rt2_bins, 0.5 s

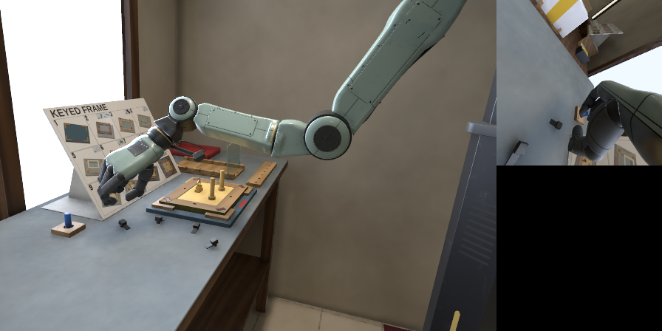R 435 588 54, 31 27 -91, -48 87 9, 13, tips 22 33 129, 23 79 131, 8 53 90, -14 49 80. Base. Camera -338 679 374, 84 -47 -28, -47 -88 7

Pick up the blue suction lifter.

0 128 128 128 128 128 128 2 127 93 141 134 163 140 129 183 175 128 128 128 128 128 128
